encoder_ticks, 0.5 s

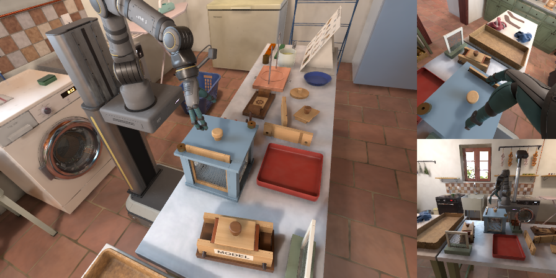R joints 54 7 37 106 -20 47 91, 486 -154 273, 36 34 -87, 6 -94 -34, 81, tips 13 -10 103, 20 89 104, 5 90 105. Torso joints 570. Base. Camera 742 -628 659, -36 64 -67, 91 41 -10
2664,2124,2472,3251,1817,2582,3079,81,13,-10,103,20,89,104,5,90,105,570,0,0,2048

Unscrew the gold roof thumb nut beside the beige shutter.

2694,2323,2592,3062,1471,3018,3319,81,13,-10,103,20,89,104,5,90,105,570,0,0,2048
